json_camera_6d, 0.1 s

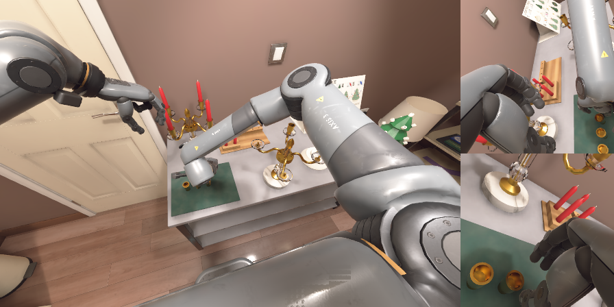R -97 97 681, 0 63 78, 12 -77 62, 38, tips 17 19 124, 26 74 125, 6 74 125, -13 41 67. L -223 -82 426, 0 63 78, -71 55 -44, 39, tips 17 -19 124, 26 -75 125, 6 -75 125, -13 -40 67. Base. Head -16 50. Camera 684, 0 -64 -77
{"right": {"position": [-0.097, 0.097, 0.681], "rotation": [-0.993, -0.093, 0.074, 0.119, -0.773, 0.623], "gripper": 0.038, "thumb": [0.017, 0.019, 0.124], "index": [0.026, 0.074, 0.125], "middle": [0.006, 0.074, 0.125], "ring": [-0.013, 0.041, 0.067]}, "left": {"position": [-0.223, -0.082, 0.426], "rotation": [0.703, 0.552, -0.448, -0.711, 0.548, -0.440], "gripper": 0.039, "thumb": [0.017, -0.019, 0.124], "index": [0.026, -0.075, 0.125], "middle": [0.006, -0.075, 0.125], "ring": [-0.013, -0.040, 0.067]}, "base": [0.000, 0.000, 0.000], "head": [-0.276, 0.873]}

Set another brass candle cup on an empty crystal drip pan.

{"right": {"position": [-0.105, 0.108, 0.698], "rotation": [-0.993, -0.092, 0.074, 0.118, -0.773, 0.623], "gripper": 0.034, "thumb": [0.017, 0.021, 0.123], "index": [0.026, 0.073, 0.124], "middle": [0.006, 0.073, 0.124], "ring": [-0.013, 0.041, 0.067]}, "left": {"position": [-0.223, -0.082, 0.426], "rotation": [0.703, 0.552, -0.449, -0.711, 0.548, -0.440], "gripper": 0.039, "thumb": [0.017, -0.019, 0.124], "index": [0.026, -0.075, 0.125], "middle": [0.006, -0.075, 0.125], "ring": [-0.013, -0.041, 0.067]}, "base": [0.000, 0.000, 0.000], "head": [-0.278, 0.873]}
